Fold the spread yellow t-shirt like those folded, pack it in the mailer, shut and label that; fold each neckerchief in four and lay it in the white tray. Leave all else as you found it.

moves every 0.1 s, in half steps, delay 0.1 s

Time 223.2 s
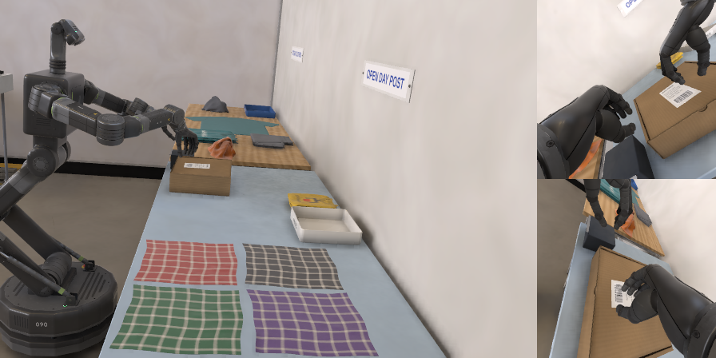C516 R414636776505600507539492592027t515525625i521568626m504568625r487569622l472571609e361599687 L398628819550587497413550504017t515469624i521438625m504437625r488438621l473435609e321614893

R484482475502538498500 L497498508501496514500
R484484473502538498500e485486469 L499498508501496514500
R486486473502540498500e484486471 L501498506501496514500
R486488473502538498500 L499500506501498512500
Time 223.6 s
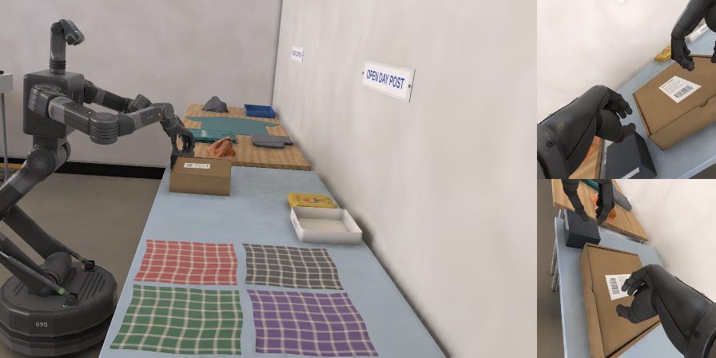C516 R412633770508599507561489578027t515525625i521568626m504568625r487569622l472571609e357597680 L398628821541591498409541502017t515469624i521438625m504437625r488438621l473435609e322612893

R484488473502538498500 L499500506501498512500
R484490471502538498500 L499500508501496512500
R484490473504540496500 L499500506501496514500
R484492473502538496500 L500500504501498514500
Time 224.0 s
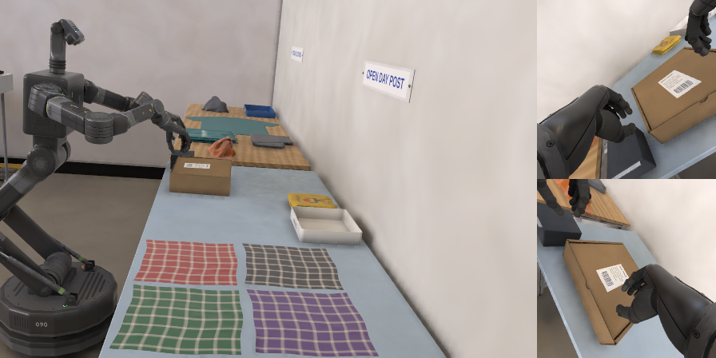C516 R409631765512599506579487559027t515525625i521568626m504568625r487569622l472571609e354596675 L398628822533594499406533501017t515469624i521438625m504437625r488438621l473435609e324610892

R484492471502538498500 L500500504501498512500
R484494471502538498500 L500502502501496512500
R485496469504540498500 L500502502501496512500
R482496470502538496500 L500500500501498512500
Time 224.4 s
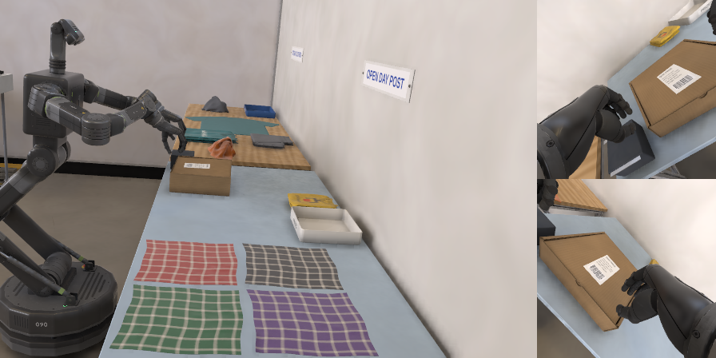C516 R407630759515599505592484536027t515525625i521568626m504568625r487569622l472571609e353597673 L398629823524597500403524499017t515469624i521438625m504437625r488438621l473435609e326609891

R486496475502530498500 L500500502501498510500
R489498483500520498500e500496498 L500500500499498508500
R495498492500512500500
R496498498
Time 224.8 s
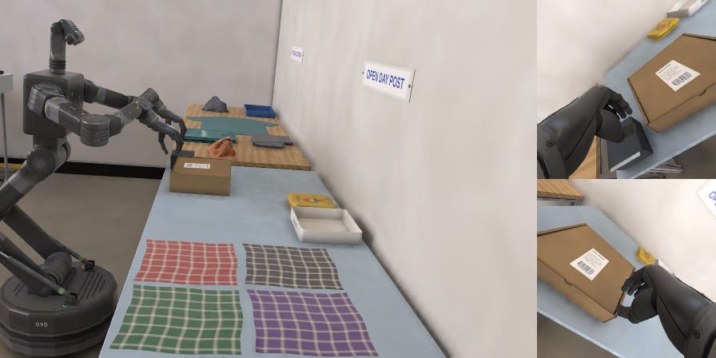C516 R405630754518598503597482517027t515525625i521568626m504568625r487569622l472571609e352597672 L398630823517598500402517497017t515469624i521438625m504437625r488438621l473435609e328608889

hold
hold
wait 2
R498500500 L498498502e500492504
L496498504
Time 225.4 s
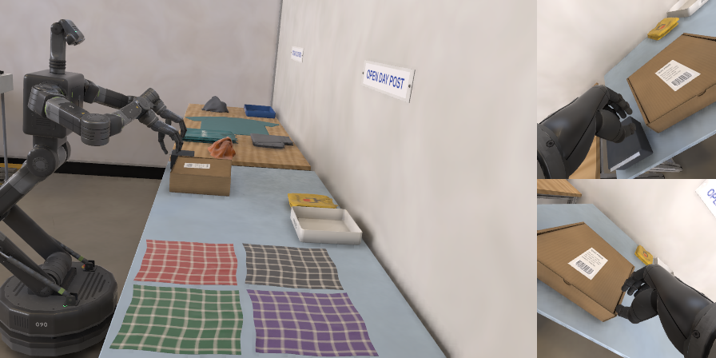C516 R405630754517598503597482516027t515526625i521568626m504568625r487569622l472571609e352597672 L398630823517598500402517497017t515469624i521438625m504437625r488438621l473435609e328608889

hold
hold
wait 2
B500497500
B501493500
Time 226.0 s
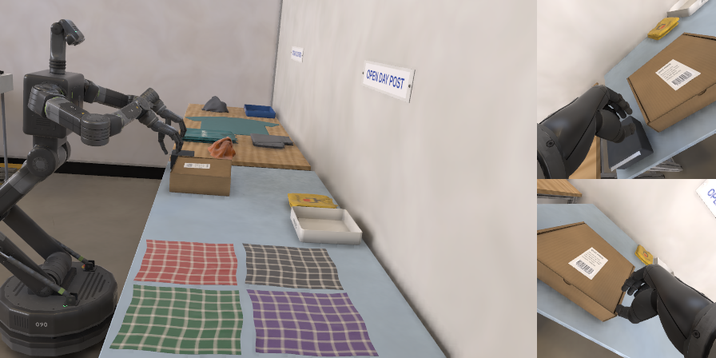C516 R405630754517598503597482516027t515525625i521568626m504568625r487569622l472571609e352597672 L398630823517598500402517497017t515469624i521438625m504437625r488438621l473435609e328607890

B502487500
L501498494502500500500 B503482500
B503476500
B504470500
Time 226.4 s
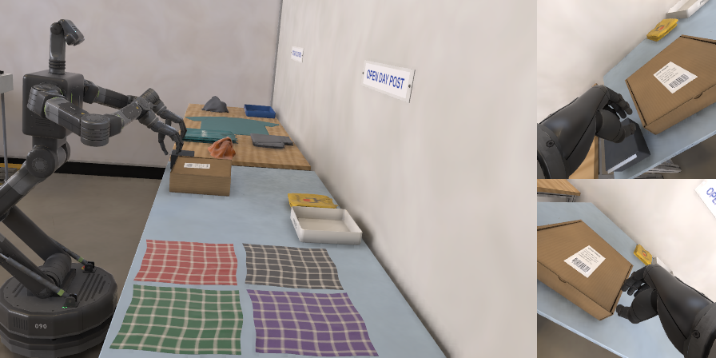C516 R406630750517598503597482516027t515526625i521568626m504568625r487569622l472571609e353597668 L399630819517598500402517497017t515469624i521438625m504437625r488438621l473435609e329607885

B505465501
B506461501
B506456501
B507452500
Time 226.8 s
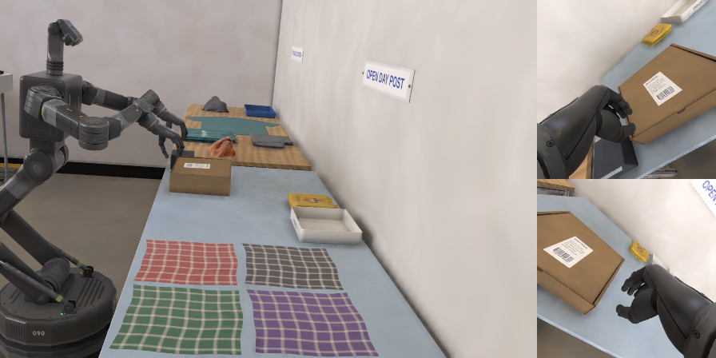C516 R409630737517598503597482516027t515525625i521568626m504568625r487569622l472571609e357597654 L402630806517598501402517497017t515469624i521438625m504437625r488438621l473435609e333607872

B507447500
B508444500
B509440501
B509437501
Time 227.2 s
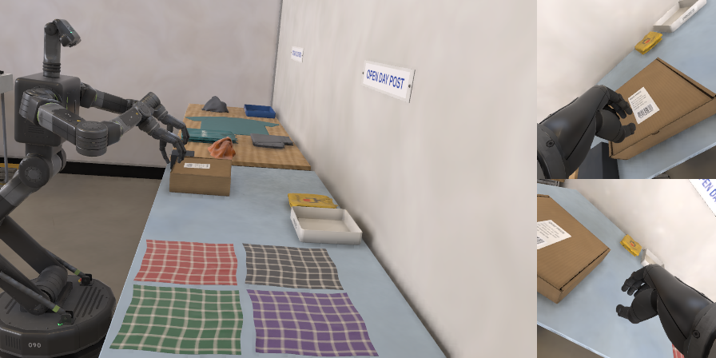C516 R414630716517598503597483516027t515525625i521568626m504568625r487569622l472571609e362597634 L407630785517599501402517497017t515469624i521438625m504437625r488438621l473435609e337607851

B509435501
B510431500
B510430500
B510427501
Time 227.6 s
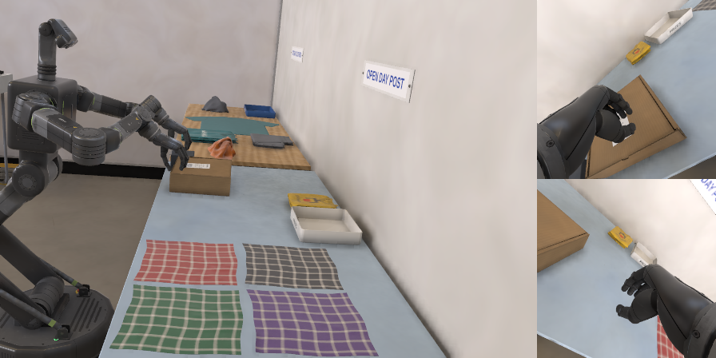C516 R421630690517598503597482517027t515526625i521568626m504568625r487569622l472571609e369597608 L414630759517598501402517497017t515469624i521438625m504437625r488438621l473435609e344607825

B510427501
B511426501
B511425500
L498498502 B511424501
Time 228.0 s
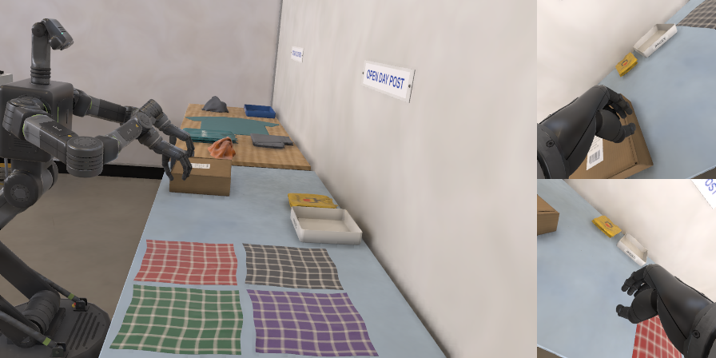C516 R428630660517598503597482517027t515525625i521568626m504568625r487569622l472571609e376597578 L421630730517599501402517497017t515469624i521438625m504437625r488438621l473435609e351607796

B511425501
B510426501
R498498500 B510428500
B510428501
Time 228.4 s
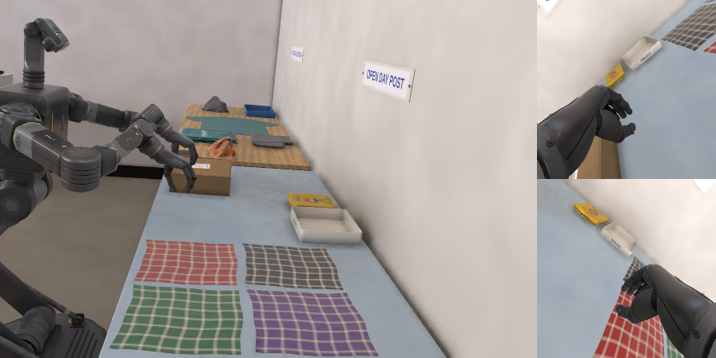C516 R436630630517598503597483517027t515526625i521568626m504568625r487569622l472571609e384597548 L429630700517599501402517497017t515469624i521438625m504437625r488438621l473435609e358607766

B510431501
B510433501
B509436500
B509439500
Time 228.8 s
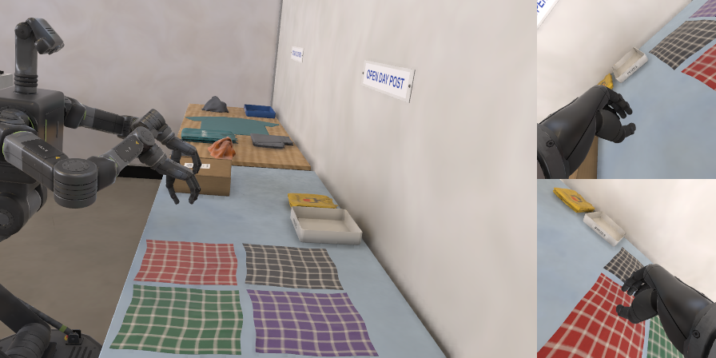C516 R443630602517598503597482517027t515525625i521568626m504568625r487569622l472571609e392597520 L436630672517599501402517496017t515469624i521438625m504437625r488438621l473435609e365607737

B508442501
B508447501
B507451501
B506454500
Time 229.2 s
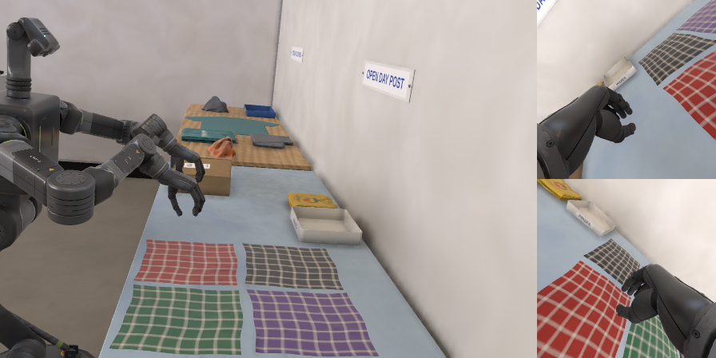C516 R450630579517598503597482517027t515526625i521568626m504568625r487569622l472571609e398597497 L442630648517599501402517496017t515469624i521438625m504437625r488438621l473435609e371607714

B505459500
B505464500
B505469500
B504474500
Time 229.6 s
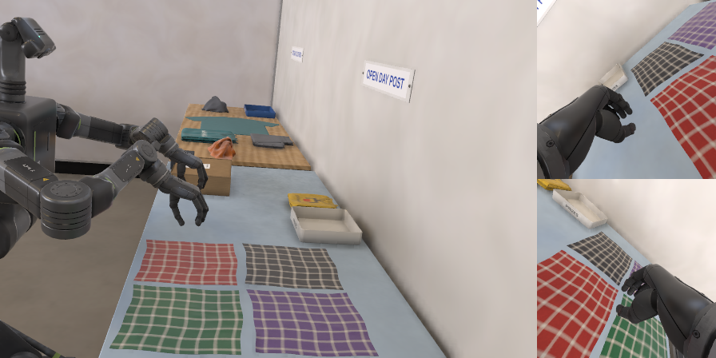C516 R454630562517598503597482517027t515526625i521568626m504568625r487569622l472571609e402597480 L446630631517599501402517496017t515469624i521438625m504437625r488438621l473435609e376607697

B503479500
B502485501
B501490501
hold
